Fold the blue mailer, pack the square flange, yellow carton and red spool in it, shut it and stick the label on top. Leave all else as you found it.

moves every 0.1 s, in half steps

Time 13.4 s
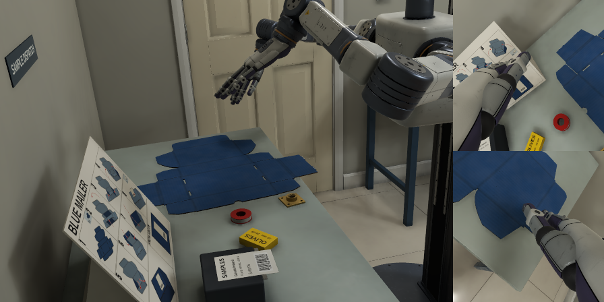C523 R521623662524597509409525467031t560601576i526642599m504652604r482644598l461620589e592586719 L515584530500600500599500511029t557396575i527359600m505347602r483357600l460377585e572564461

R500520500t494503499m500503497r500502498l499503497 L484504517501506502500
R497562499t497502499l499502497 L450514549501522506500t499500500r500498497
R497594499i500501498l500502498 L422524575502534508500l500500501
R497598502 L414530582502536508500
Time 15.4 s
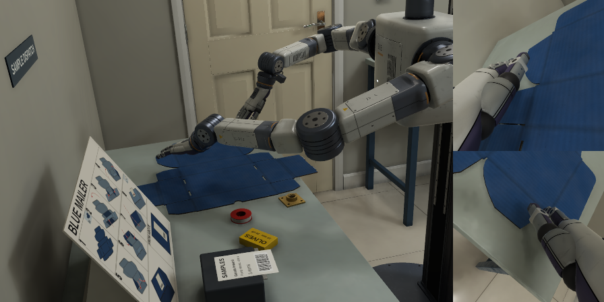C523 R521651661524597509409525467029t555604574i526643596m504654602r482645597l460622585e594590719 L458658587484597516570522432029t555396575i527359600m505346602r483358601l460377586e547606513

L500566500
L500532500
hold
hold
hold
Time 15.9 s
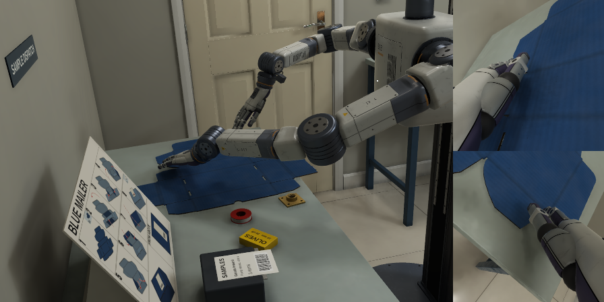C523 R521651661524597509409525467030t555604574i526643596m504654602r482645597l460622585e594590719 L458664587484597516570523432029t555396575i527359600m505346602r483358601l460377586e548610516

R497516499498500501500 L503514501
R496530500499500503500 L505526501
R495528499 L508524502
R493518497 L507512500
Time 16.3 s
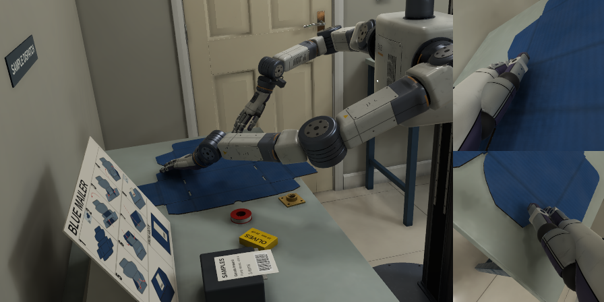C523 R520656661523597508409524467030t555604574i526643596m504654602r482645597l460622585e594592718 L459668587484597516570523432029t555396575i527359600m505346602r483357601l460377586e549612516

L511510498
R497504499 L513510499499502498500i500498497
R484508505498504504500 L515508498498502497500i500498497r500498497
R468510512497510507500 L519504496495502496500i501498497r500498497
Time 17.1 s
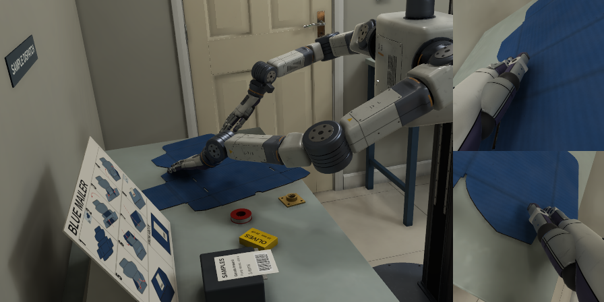C523 R506659666514599503403515479030t555604574i526643596m505654602r482645597l460622585e591599716 L465668586486598514570520431031t555396575i527356596m503345601r482354597l460377586e550613510

R422512529498508508500m499500499 L530496491493502492500i500501499r501498496
R423510523498504508500 L537492487492502491500m502503503r500500499
R425510511498500508500 L545488485491502489500i499502503m502503503r500501502
R428510501500498507500 L550488482488500488500i499502504m502503503r500502503
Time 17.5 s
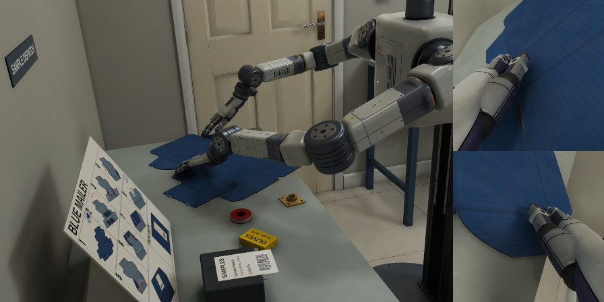C523 R490661671508600501402508482030t555604574i526643596m504654601r482645597l460622585e584607711 L473666583491599509570513430030t555396575i527357596m503346601r483354595l460377586e550610503

R434508488500494507500m500499501 L557488477488500488500m502502503
R442506477500492507500 L559488474488502488500i500500501m502503503
R449506466499492505500 L562492472491502489500i500499500
R455506457500490504500m501499502 L562494472492500491500
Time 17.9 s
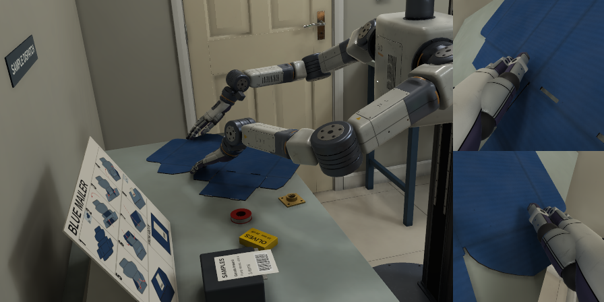C523 R477662666503600500403503478029t555604574i526643596m503653601r482645597l460622585e575614704 L486663577498600502570502429030t555396575i527357597m505347601r483355597l460377586e553607494

R464504449500488504500 L561494470492500491500m501503504e516488457
R471504445501488502500 L559494469492500491500m501502503e516484457
R477502443500488500500 L554494470493498492500m501503504e517488462
R482502443500488500500m502499501 L552496471493498492500e519494465
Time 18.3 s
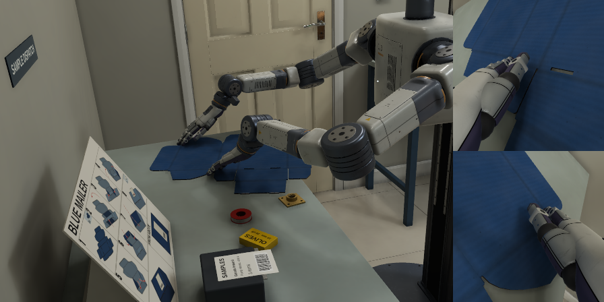C523 R470663655501600500405501469030t555604574i526643596m503654602r482645597l460622585e568618697 L499662570503600497571496430030t555396575i527356597m505346601r483355597l460377586e557605484

R488502446500490500500 L546496475e516492469
R492502451500490500500 L540498478496500493500
R493502457500490500500 L534498479496500493500
R495502465500492500500m502499501 L529498482496498493500m500504504
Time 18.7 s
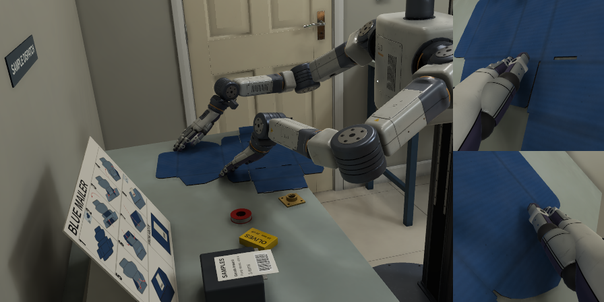C523 R468663644500600500407500462030t555604574i526643596m504654601r482645597l460622585e563620691 L508661565506600494572492431030t555396575i527356597m505346601r483355597l460377586e560604478

R499502471500494500500 L522498487
R499500479m502499501 L515500491496500498500m500504505
R500500488m502499502 L509502495m500504505
hold
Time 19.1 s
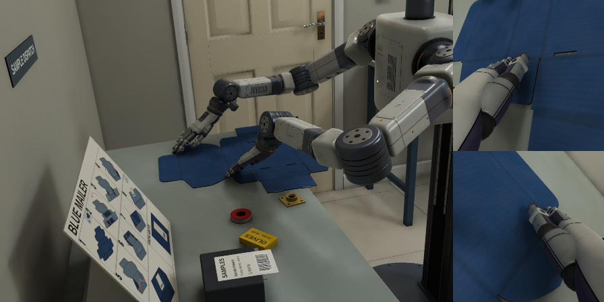C523 R468663640500600500408500460029t555604574i526643596m504653602r482645597l460622585e562621689 L511660563507599493572490431030t555396575i527356597m504346601r483355597l460377586e562603475

L500502500
Rm502500500
R499498503 L499498498
R502476511 L498478485498496497500
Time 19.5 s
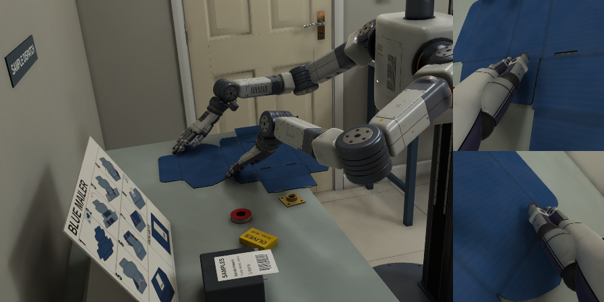C523 R468662640500600500408500460030t555604574i526643596m506654602r482645597l460622585e562621689 L512660563508599492572489431030t555396575i527356597m505347603r483355597l460377586e562603475

R510452520501500497500m501500500 L496460467499496498500
R544438522506488494500m499500500 L498472431505510504500m500501500
R580438517513474490500m498500500 L500500400509528511500m500497497
R595452510515466486500 L502520398515538517500m500497496e578488425
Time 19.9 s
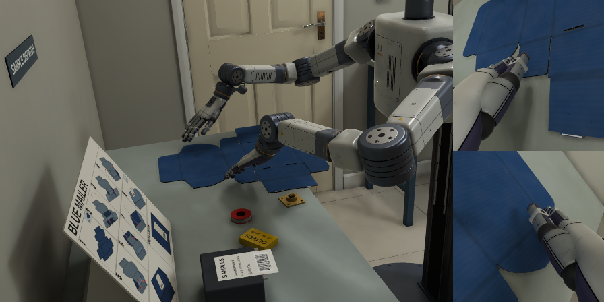C523 R480650644504600506414507450030t555604574i526643596m505654602r482645597l460622585e565615696 L511656547502600496564495423030t555396575i527356597m505348603r483355597l460377586e570600465

R591470508514464485500 L500528418519542519500e568490442
R592482510514464485500 L490530441520540521500
R603484512516460483500 L477530470521532523500
R617484511517456482500 L469530495521524523500
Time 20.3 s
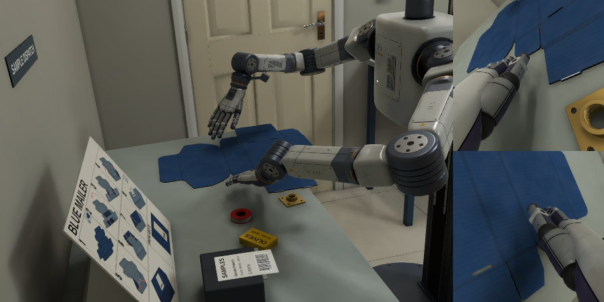C523 R501645647511597520433522429030t555604574i526643596m504654602r482645597l460622585e572608705 L507662537487598513541517410030t555396575i527356597m505347602r483355597l460377586e582601456

R620486509518456480500 L470528511519518519500
R622490508516458481500 L474522516515512514500
R622492508514464485500 L486510511
R622494505512470486500
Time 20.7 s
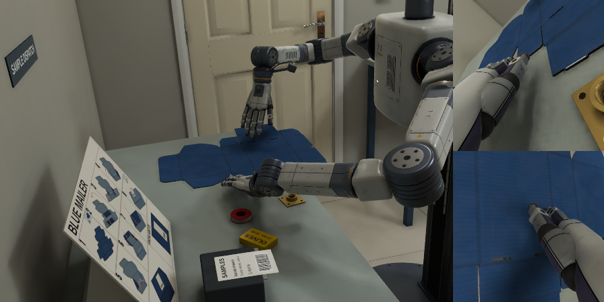C523 R527643649514593535459538417030t555604574i526643596m504654602r482645597l460622585e581600712 L503666540481596522533528410030t555396575i527356597m505347602r483355597l460377586e582609459

R617498500508478490500
R603504489505486492500
R577512472
R552520462
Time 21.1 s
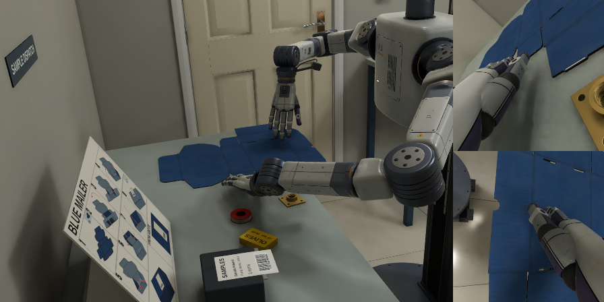C523 R547644645514591539468542415030t555604574i526643596m504654602r482645597l460622585e588594717 L503666540481596522533528410030t555396575i527356597m505347602r483355597l460377586e582609459

R537530464
R525532476
R515530491 L500500500
R507526503
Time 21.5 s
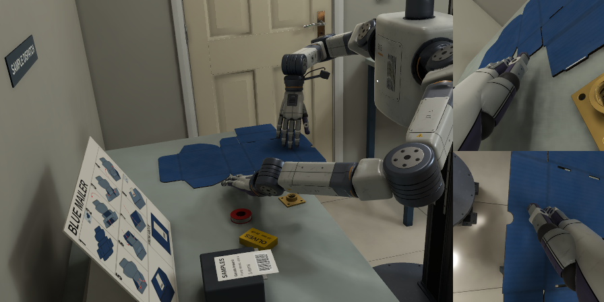C523 R551651641515591539468542415030t555604574i526643596m504654602r482645597l460622585e588598715 L503666540481596522533528410030t555396575i527356597m505347602r483355597l460377586e582609459

R501524509
R499520510 L499502510
L494502532501502502500
Rm499497503 L490502553502502503500
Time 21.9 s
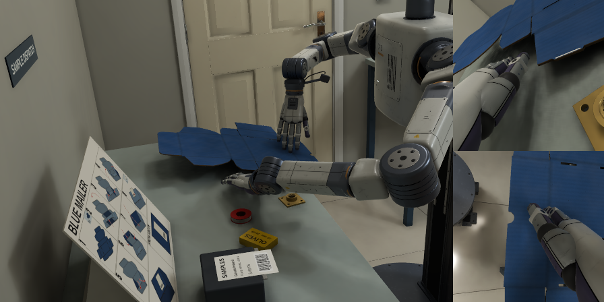C523 R551653642515591538468541415031t555604574i526643596m505656599r482645597l460622585e589597716 L502666544480595523532528409030t555396575i527356597m505347602r483355597l460377586e580610461

L488502561502500503500e469504526
L488502561502500503500e467502527
Rm498496504 L490502560502500503500i500503503
Rm498496504 L490504560502500503500
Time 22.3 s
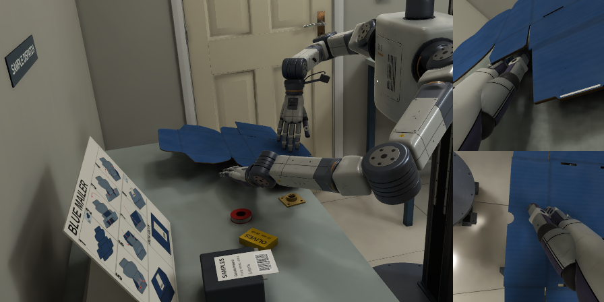C523 R551654642515591538468541415030t555604574i526643596m505654601r482645597l460622585e589597716 L500667557478595524531530410029t555396575i527358599m505347602r483355597l460377586e573611467

Rm498496504 L490502560502500503500i500502501
R495492499e491500496 L489502551502500503500i500499498
R486470488e475506489 L495502526i500497496
R469454472m500501500e456530478
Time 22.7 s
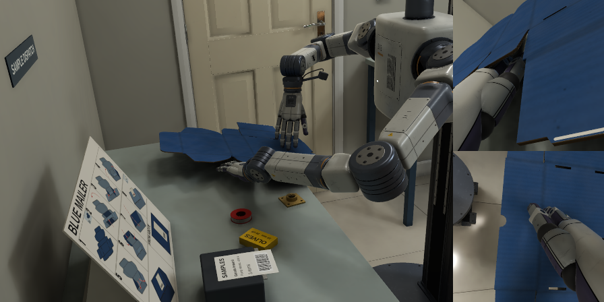C523 R549649641515591539468542415028t555604574i526643596m503651604r482645597l460622585e587597716 L498667566477594525531532410029t555396575i527357597m505347602r483355597l460377586e569612473

R438458460m501502499e429550456 L500498500
R418476456m501502498 Li500499499
R415494456
R430510458 Li500500501
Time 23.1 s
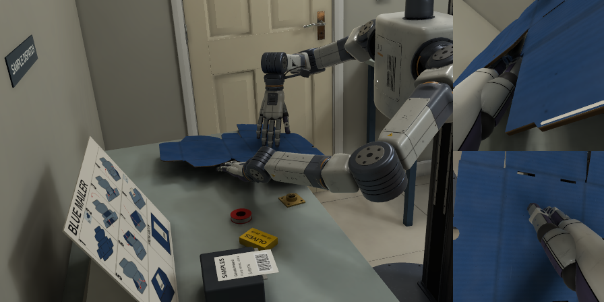C523 R533645632515591539468542415029t555604574i526643596m504653602r482645597l460622585e572608705 L498667566477594525530532410030t555396575i527356596m505347602r483355597l460377586e569612473

R458524469501500502500
R478532483
R493528497 Li500500499r500500501
R500528507m498501500 Li500499499m500499500r500500501
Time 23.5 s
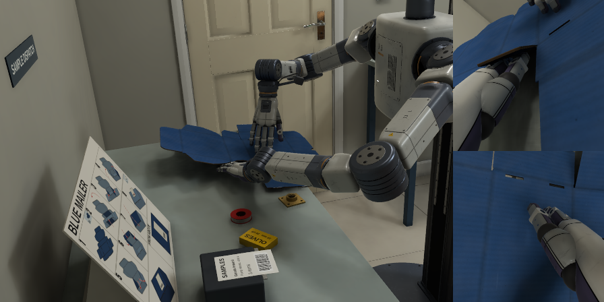C523 R528650628514592538467540414029t555604574i526643596m506653602r482645597l460622585e567612700 L498667565477594525531531410028t555396575i526359599m505348603r482355598l460377586e569612473

R505530511 Li501499499r500499500
R506528510m497499501
Rm497500500 Lt499499500i502499498m500499498r500499499
R503516505m497498502 Lt499499499i502498497m499497496r500498497
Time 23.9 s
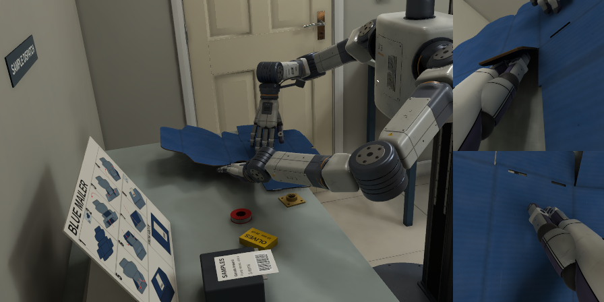C523 R529652630512593535467538413031t555604574i526643596m505657598r482645597l460622585e571612702 L498668565477594524531531410027t555396575i525361602m505349605r482355598l460377586e568612473

Rm497497504 Lt500499499i502497496r500498497
Rm497497504 Li502496494m499497497
Rm497496504 Lt501499499i503495494m499498497r500499498
L501490502499500505500t501500499i503494493m499498497r500499498
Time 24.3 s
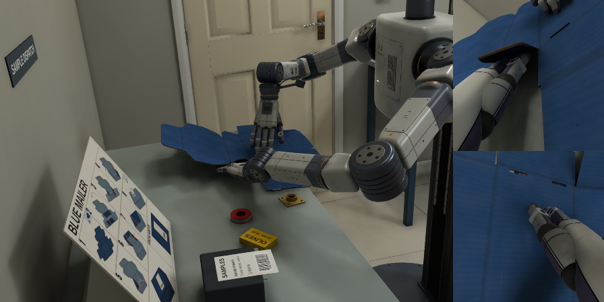C523 R529652630512593535467537413031t555604574i526643596m505657597r482645597l460622585e571612702 L498667565476594524531531410027t556396574i526361601m505347602r483357600l460377586e568612473

Rm497496504 L503478501493496519500t498499500i503493492m499498497r500498497
Rm497494506 L507466503488494531500t495499501i503494492m499498497
Rm497493508 L510458505485494537500t496499501i503494492r500497497e527520486
Rm497492509 L513454506483494541500i504493492m499499499e538550493
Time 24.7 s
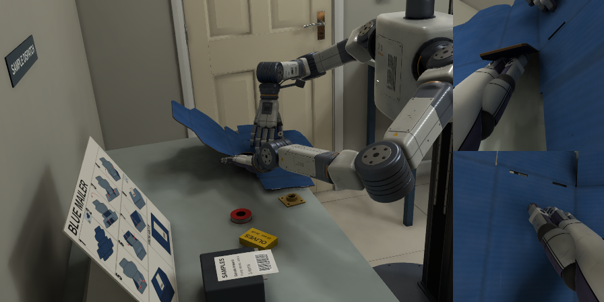C523 R529652629512593535467537413031t555604574i526643596m504656597r482645597l460622585e571612702 L498661564456589512529527408027t554396575i526361600m504346600r483356599l460377586e571611470

Rm498490510 L523456507480494545500t501500500i504492491m499500500r499497497
R503514505m498490511 L536454509481494546500m499500500r499498497
Rm499490511 L549462512484494543500t502500499i502492491m500501501
Rm499492509 L557472512488494538500t502500499i502493491
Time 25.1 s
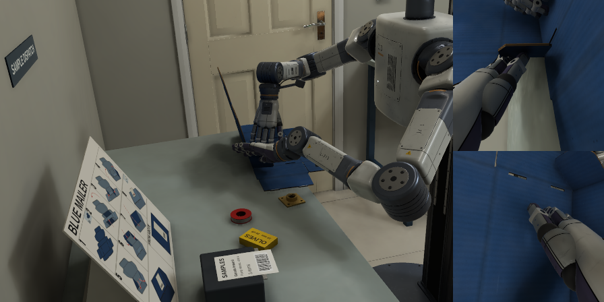C523 R529652629512593535467537413029t555604574i526643596m503652602r482645597l460622585e571612702 L505653565431572496527522406029t555396575i527358598m505347603r482356599l460377586e580623470

L547482511495496526500t501500499i502493491m499499499r500499498
Rm500493507 L524490509498500513500i502493490r500499498
L496508505503504493500t502501499i503493491r500498497
L469528500509508473500t501500500i503493491m498497497r500498497
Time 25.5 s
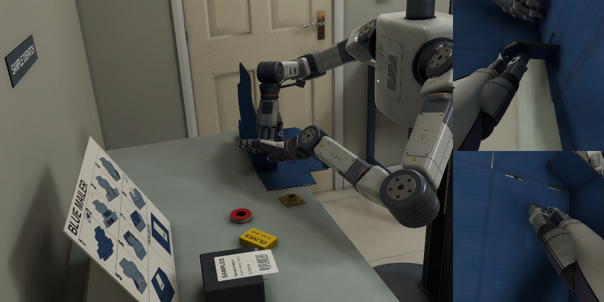C523 R529652629512593535467537413028t555604574i526643596m505650604r482645597l460622585e571612702 L507653565428570495528522407031t556396574i526355595m504347602r482357601l460377586e584628471

Rm497495506 L456546485515510458500i503494492
L454552470518512452500i504496494m500501500e451414476
Rm497495505 L468538454516510457500t499500500i503499498m501501501e464410471
Rm497497503 L486518446516508469500i501499499e486422466
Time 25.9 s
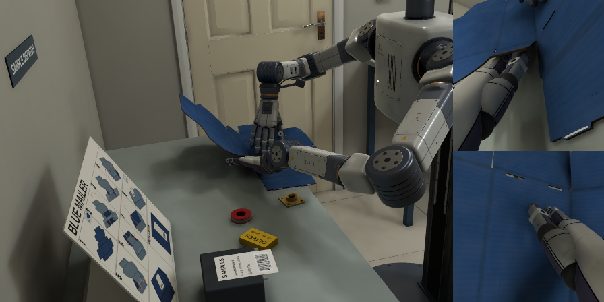C523 R529652630512593535467537413028t555604574i526643596m505651604r482645597l460622585e571612702 L501662558453588509528524407033t556396574i530351589m504346602r483358601l460377586e575613466

Rm497498503 L503506447516506476500i499502502
Rm497497504 L515490458512504488500i497505507
Rm498498503 L525478476504504500500i498506508
L529472506496502509500i499501502e526510484
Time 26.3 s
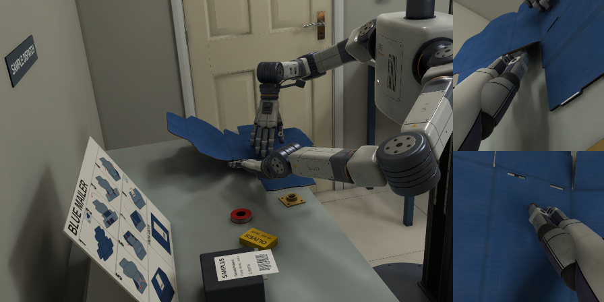C523 R529652630512593535467537413030t555604574i526643596m504654602r482645597l460622585e571612702 L505659551458589516526528408030t555396574i527356596m505346602r483358601l460377586e578603459

Rm498498503 L524464532490498515500i500502502e516536504
Rm498498502 L518466552486496511500i500501501e496544524
Rm499497504 L511476561481492504500e471538541
Rm499496505 L504486568473486502500
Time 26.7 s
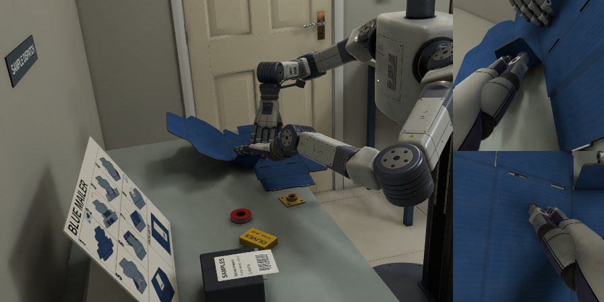C523 R529652630512593536467538414030t555604574i526643596m503654601r482645597l460622585e571612702 L508653562451587503528519406029t555396574i527357597m504347603r483358601l460377586e578611463

Rm500497503 L496494570467482499500
L487514564469482495500
Rm500496504 L484532552474486495500
Rm500497503 L490528530485492498500
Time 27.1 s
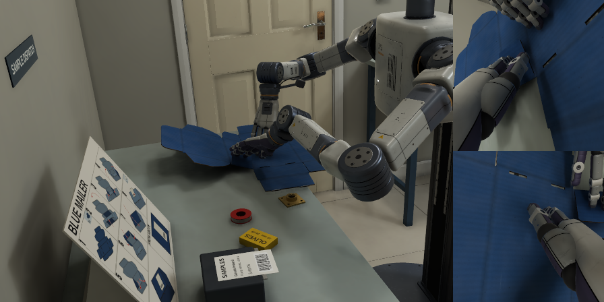C523 R529652630512593536467538414030t555604574i526643596m503654601r482645597l460622585e571612702 L507656573454586480540500408030t555396574i527357597m504347602r483358601l460377586e564616481

Rm501495505 Lm501500499
Rm501497503 L498504501
Rm501496504
Rm501497502 Lm501501501
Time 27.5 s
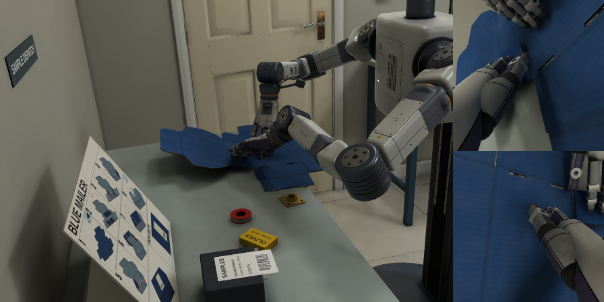C523 R529652629512593536466538414030t555604574i526643596m503654602r482645597l460622585e571612702 L506656573454586479540499408030t555396574i527357597m504346601r483358601l460377586e563617483

Rm501496503 L501498497
Rm501497501 L515472486
L528450473505504497500
Rm501499499 L536460455523516488500m501500501
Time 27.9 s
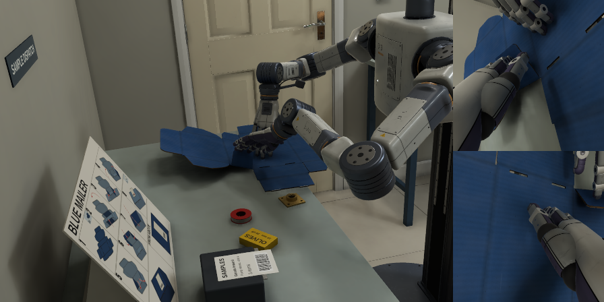C523 R529653630513592536467538414031t555604574i526643596m504656598r482645597l460622585e571612702 L511649570455588484537502407029t555396574i527357597m505347602r483358601l460377586e565614479

Rm502497501 L540484438542526481500m500499500
L559500427546526479500
Rm501496504 L580512428538520482500
Rm502496506 L598524438527516483500
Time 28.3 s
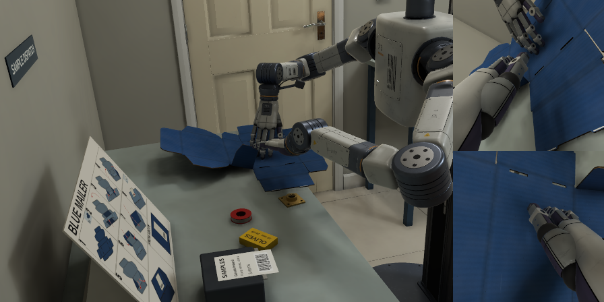C523 R529653630513592537467539414031t555604574i526643596m504656596r482645597l460622585e570612702 L526650556467593517523526406030t555396574i527357597m505346602r483358601l460377586e585608457

L605534450519512486500
Rm502495507 L608540458516508488500
Rm502495507 L610548466512508488500e580470463
Rm501494508 L606554478510506485500
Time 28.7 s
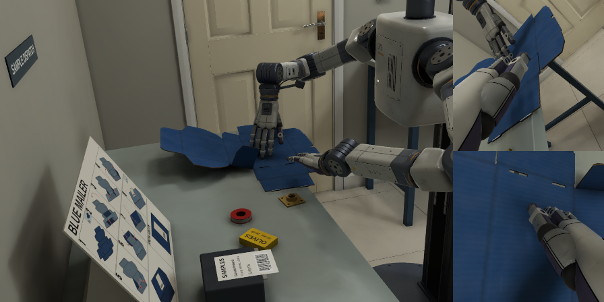C523 R529653630513592536466539414031t555604574i526643596m504656597r482645597l460622585e570612702 L550659548476593529519534408030t555396574i527357597m505346602r483358601l460377586e605602446

L600564491507506481500
Rm501494508 L588580503506504480500
L572586510504500479500
Rm501493509 L543564528501500486500
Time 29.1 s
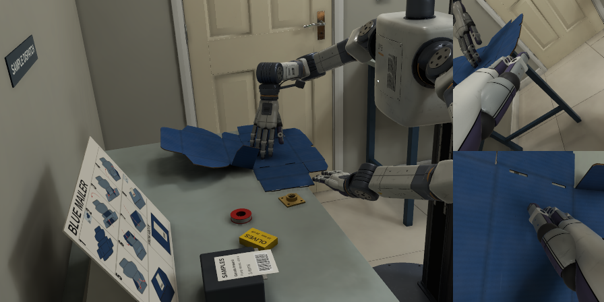C523 R529653630513592536466538414031t555604574i526643596m504656598r482645597l460622585e570612702 L568675550490594533523534409030t555396574i527357597m505346602r483358601l460377586e612604445

L514532546500500493500
Rm502493509 L496502551501500495500
Rm502491510 L493484546500500493500
Rm501490511 L496462528502500487500
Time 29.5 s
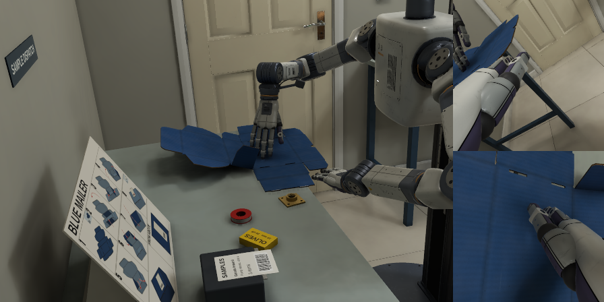C523 R528653629512593536466538414031t555604574i526643596m505655600r482645597l460622585e570612702 L568675560495594534524534409030t555396574i527357597m505346602r483358601l460377586e607612450

Rm501490511 L499446510501500483500
L495438503497500488500
Rm501490511 L490438511493502492500m500500499
L484444524486502497500e454498514
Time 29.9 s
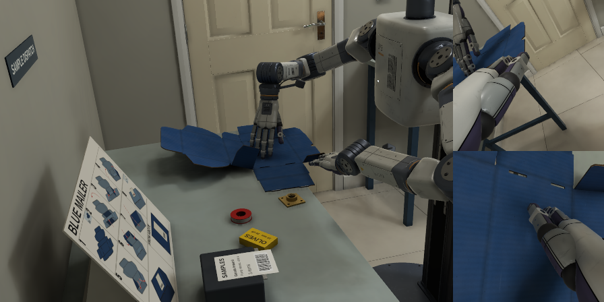C523 R529652629512593536466538414030t555604574i526643596m504655600r482645597l460622585e570612702 L567662561503595530526528408029t555396574i527357597m505349604r483358601l460377586e603610450

L480450536481502500500m499498497
Rm501491510 L479458546477502505500
L479468555472502508500m499498498
L481480561465500507500m499498498
